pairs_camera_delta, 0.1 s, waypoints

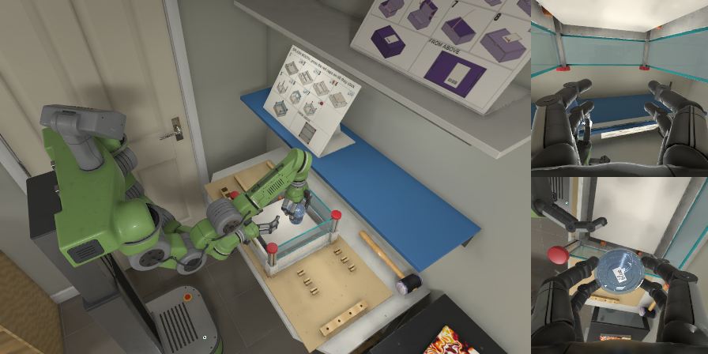R 121 129 1237, 4 72 69, 67 -53 52, 57, tips 20 -35 146, 18 38 146, -18 36 146, -18 -36 146. L 13 158 1340, 71 -43 55, -70 -50 52, 79, tips 19 48 147, 18 -47 147, -18 -48 146, -18 48 147. Base. Camera 1240, 0 -71 -70

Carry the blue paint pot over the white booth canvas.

R: position x=-43 y=-32 z=+75 rotation rx=+0.7 ry=+1.2 rz=+2.6 grip=-14 thumb thumb_x=-2 thumb_y=+37 thumb_z=-15 index index_x=+2 index_y=-53 index_z=-24 middle middle_x=+2 middle_y=-52 middle_z=-25 ring ring_x=+2 ring_y=+52 ring_z=-24 | L: position x=+0 y=-1 z=+0 grip=-1 thumb thumb_x=+0 thumb_y=+0 thumb_z=+0 index index_x=+0 index_y=+0 index_z=+0 middle middle_x=+0 middle_y=+0 middle_z=+0 ring ring_x=+0 ring_y=+0 ring_z=+0 | base forward=+0 left=+0 turn_left=+0.0
